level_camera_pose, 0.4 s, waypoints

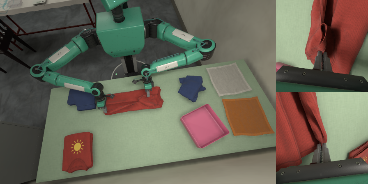R -308 910 251, 6 87 -48, 12 -49 -87, 3. L 22 873 361, 6 87 -48, -11 49 87, 3. Base. Camera 947, -6 91 40, 100 6 0
R423727313506587452512451413003 L505718340506587452489549587003 B500500500

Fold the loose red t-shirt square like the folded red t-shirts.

R423730315507583444511444418000 L505725347507582444489557582005
